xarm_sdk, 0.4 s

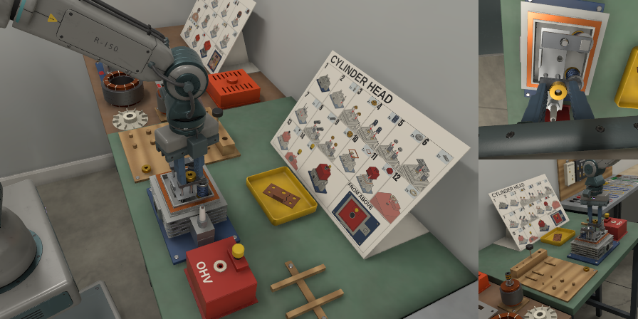R 438 -128 943, 1 -1 -100, 100 2 1, 29. Base. Camera 188 -606 1454, 46 59 -66, 81 -58 5
arm.set_servo_cartesian([438.3, -128.4, 942.9, 179.6, 0.4, 91.1])
arm.set_gripper_position(221)
base.move(0.0, 0.0, 0.0)

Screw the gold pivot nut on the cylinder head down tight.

arm.set_servo_cartesian([438.5, -129.1, 942.8, 179.7, 0.2, 74.9])
arm.set_gripper_position(67)
base.move(-0.1, 0.0, 0.0)
